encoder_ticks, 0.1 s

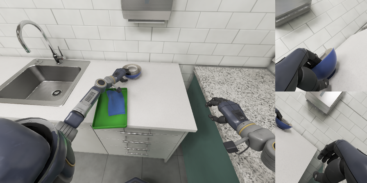R joints 76 90 -114 121 -21 -16 104, 494 -165 1061, 51 29 -81, 70 41 59, 31, tips 15 24 125, 21 70 125, 4 70 125, -12 71 122, -28 73 109. L joints 56 43 -61 62 103 -22 -69, 690 328 950, 64 -17 -75, -72 19 -66, 25, tips 15 -26 125, 21 -67 125, 4 -66 125, -12 -67 122, -28 -69 110. Torso joints 636. Camera 108 28 1497, 64 25 -73, 36 -93 0
2909,3071,753,3420,1806,1862,3231,31,15,24,125,21,70,125,4,70,125,-12,71,122,-28,73,109,2685,2538,1353,2753,3221,1803,1265,25,15,-26,125,21,-67,125,4,-66,125,-12,-67,122,-28,-69,110,636

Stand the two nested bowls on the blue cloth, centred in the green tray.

2909,3071,753,3419,1806,1862,3231,31,15,24,125,21,71,125,4,69,125,-12,72,122,-27,72,109,2676,2536,1362,2743,3228,1802,1252,25,15,-26,124,21,-67,125,4,-67,125,-13,-67,122,-28,-69,110,635
